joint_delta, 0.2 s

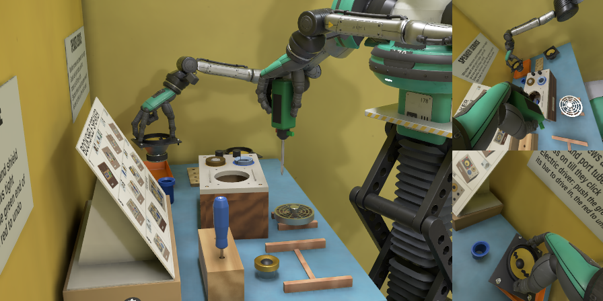R joints 5 49 16 85 51 -65 -6, 475 -549 169, 1 2 -100, 99 -16 1, 82, tips 15 1 125, 24 98 126, 6 98 126, -10 43 56, -22 42 51. L joints 91 29 -87 109 94 -56 -5, 370 -86 318, 0 1 -100, -10 99 0, 36, tips 16 -21 124, 22 -72 126, 4 -72 126, -12 -69 122, -28 -66 109. Torso joints 373. Base. Camera 1107 858 593, -50 -81 -30, -85 53 -2

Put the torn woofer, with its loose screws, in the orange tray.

R529486481426453547526485t501533498i499487502m500483500r500500500l501499501 L501502501502501499501485t502462486i499522494m500512496r501504499l500500500 B500500500
